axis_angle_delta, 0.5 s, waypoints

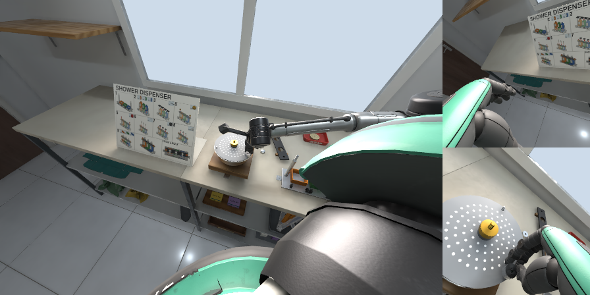R 356 -354 112, 1 0 -100, 66 -75 0, 0, tips 5 51 118, 26 56 126, 7 56 126, -10 43 56, -22 42 50. L 380 195 391, 0 0 -100, -100 0 0, 96, tips 15 12 123, 21 -106 124, 4 -106 125, -13 -107 122, -28 -104 102. Base. Head -32 45. Camera 82 -45 555, 58 -37 -73, -53 -85 1

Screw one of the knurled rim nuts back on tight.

right position: 0.0 0.4 0.0; rotation: 0.01 0.00 -1.00 43.8; thumb: 1.2 0.6 -0.1; index: -0.4 -1.4 -0.5; middle: -0.1 -1.2 -0.6; ring: 0.0 0.0 0.0; little: 0.1 -0.1 0.1
left position: 0.0 0.2 0.0; rotation: -0.96 0.24 -0.11 0.1
base: 0.0 0.0 0.0
